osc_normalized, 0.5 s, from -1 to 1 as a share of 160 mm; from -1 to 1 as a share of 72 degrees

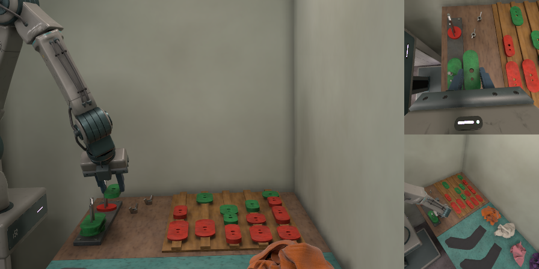R 406 18 131, 6 57 -82, 100 0 7, 37. Base. Camera 655 -1321 478, -1 99 -16, 100 0 -3

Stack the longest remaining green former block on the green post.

[-0.323, 0.001, -0.015, 0.000, 0.000, -0.003, 0.48, 0.000, 0.000, 0.000]
